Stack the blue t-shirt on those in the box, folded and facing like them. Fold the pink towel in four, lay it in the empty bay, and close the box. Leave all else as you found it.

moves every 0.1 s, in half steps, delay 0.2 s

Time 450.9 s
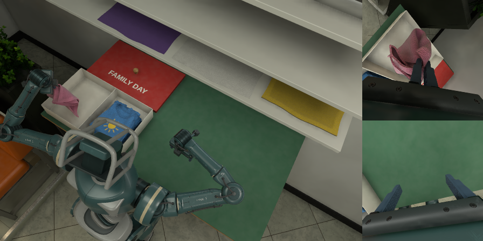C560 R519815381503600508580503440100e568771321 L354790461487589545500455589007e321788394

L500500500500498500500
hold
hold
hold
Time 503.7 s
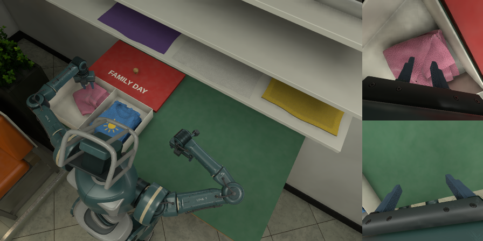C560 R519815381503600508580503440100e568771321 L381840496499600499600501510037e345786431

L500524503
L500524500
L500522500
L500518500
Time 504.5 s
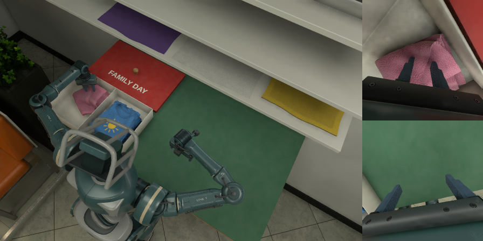C560 R519815381503600508580503440100e568771321 L381850498499600499600501506037e346788432

hold
L497500500500500500492
L494500500500500500485
L494500500
L494500500500500500490
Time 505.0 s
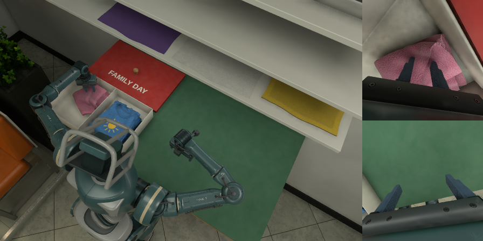C560 R519815381503600508580503440100e568771321 L381850498499600499600501506032e346788432

L494500500500500500490
L494502500500500500495
L494502500
L493500498500500500495
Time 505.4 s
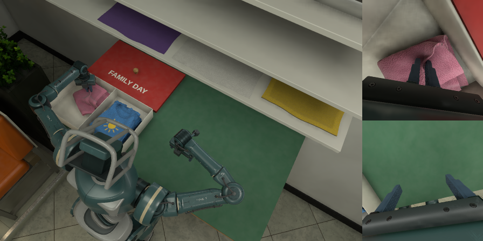C560 R519815381503600508580503440100e568771321 L380850498499600499600501506012e346788432

L493500498
L494500500
hold
L497500500
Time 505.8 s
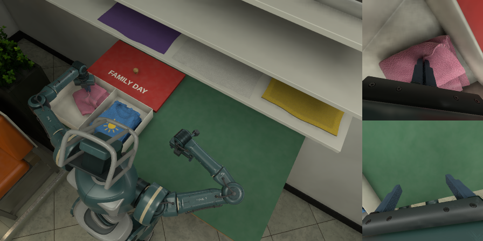C560 R519815381503600508580503440100e568771321 L378850497499600499600501506003e345788431

hold
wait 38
L499496501500498500500
L497488503500494500500
L496480504500488500500
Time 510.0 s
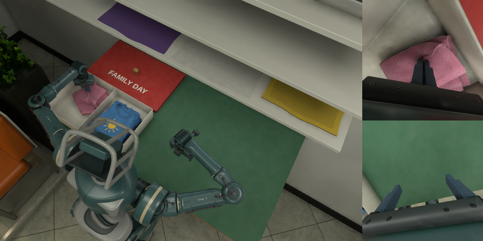C560 R519815381503600508580503440100e568771321 L378850497499600499600501506003e345788431

L494476508500486500500
L494476511500482500500
L493480513500478500500
L491482517500476500500
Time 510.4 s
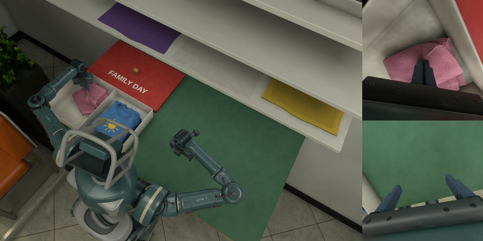C560 R519815381503600508580503440100e568771321 L377846498499600499599501514003e345788431

L490484518500476500500
L488488520501474501500
L490490521501474501500
L490492521500472500500e514492512
